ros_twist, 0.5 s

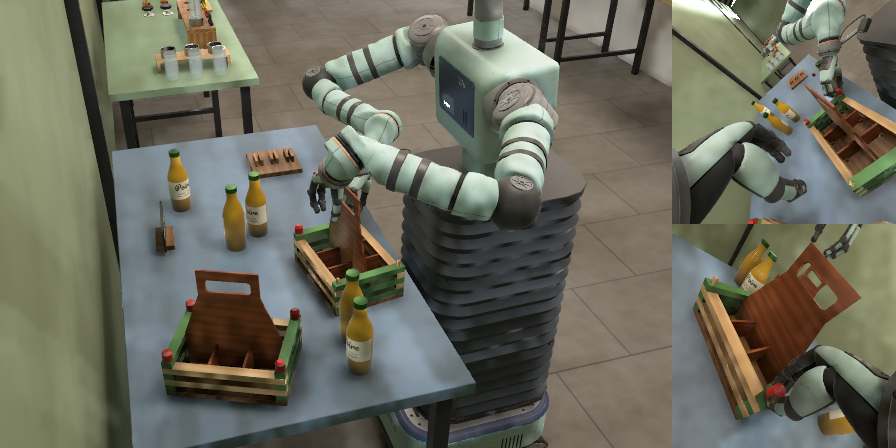R 336 16 104, 6 3 -100, 86 51 7, 14, tips 13 26 104, 17 52 106, 3 52 105. L 472 249 264, 0 -1 -100, -27 96 -1, 34, tips 13 -16 105, 18 -62 106, 4 -63 106. Base. Camera 802 1418 1019, -24 -81 -54, -96 29 -1

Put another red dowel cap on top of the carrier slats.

right_twist: {linear: {x: 0.000, y: -0.001, z: -0.010}, angular: {x: -0.01, y: -0.01, z: 0.00}}
right_gripper: {position: 0.015}
right_thumb: {thumb_x: -0.001, thumb_y: -0.009, thumb_z: 0.002}
right_index: {index_x: 0.001, index_y: 0.009, index_z: 0.001}
right_middle: {middle_x: 0.000, middle_y: 0.000, middle_z: 0.000}
left_twist: {linear: {x: 0.000, y: 0.000, z: 0.000}, angular: {x: 0.00, y: 0.00, z: 0.00}}
left_gripper: {position: 0.034}
left_thumb: {thumb_x: 0.000, thumb_y: 0.000, thumb_z: 0.000}
left_index: {index_x: 0.000, index_y: 0.000, index_z: 0.000}
left_middle: {middle_x: 0.000, middle_y: 0.000, middle_z: 0.000}
cmd_vel: {linear: {x: 0.000, y: 0.000}, angular: {z: 0.000}}
